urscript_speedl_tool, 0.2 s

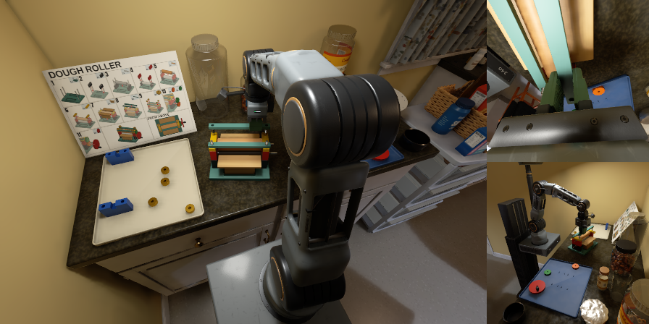R 38 439 506, 0 100 0, 0 0 100, 17. Base. Camera 602, 0 78 63, 100 0 0

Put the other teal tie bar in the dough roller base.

speedl(in_tool([0.000, 0.001, 0.022, 0.00, 0.00, 0.00]), a=5)
rq_move(255)
set_base([0.000, 0.000, 0.00])
